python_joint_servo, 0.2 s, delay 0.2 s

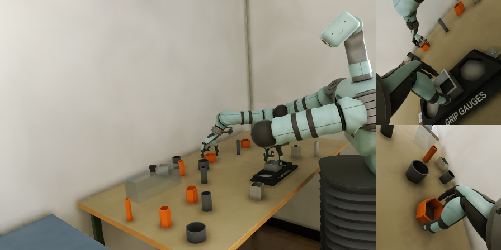R joints 64 44 -36 57 88 -65 2, 697 -269 35, 0 1 -100, 87 49 0, 44, tips 13 1 104, 13 78 105, 5 37 63. L joints 90 16 -85 112 68 -103 126, 379 -123 53, 0 -2 -100, -91 42 0, 34, tips 12 -7 104, 13 -70 106, 5 -38 53. Torso joints 177. Base. Camera 342 1154 507, 30 -93 -20, -95 -29 -8
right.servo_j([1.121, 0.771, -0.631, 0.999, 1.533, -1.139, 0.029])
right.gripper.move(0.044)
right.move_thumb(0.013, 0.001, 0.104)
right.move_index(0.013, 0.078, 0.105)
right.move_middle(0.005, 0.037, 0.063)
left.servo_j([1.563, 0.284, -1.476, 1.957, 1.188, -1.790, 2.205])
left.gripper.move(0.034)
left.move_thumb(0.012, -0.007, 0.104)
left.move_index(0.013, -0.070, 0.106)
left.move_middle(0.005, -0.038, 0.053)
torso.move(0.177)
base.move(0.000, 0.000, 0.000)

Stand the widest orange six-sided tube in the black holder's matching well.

right.servo_j([1.118, 0.771, -0.631, 1.001, 1.532, -1.136, 0.029])
right.gripper.move(0.036)
right.move_thumb(0.013, 0.007, 0.104)
right.move_index(0.013, 0.072, 0.105)
right.move_middle(0.005, 0.037, 0.062)
left.servo_j([1.557, 0.275, -1.486, 1.948, 1.178, -1.793, 2.207])
left.gripper.move(0.019)
left.move_thumb(0.012, -0.022, 0.103)
left.move_index(0.014, -0.056, 0.104)
left.move_middle(0.005, -0.037, 0.053)
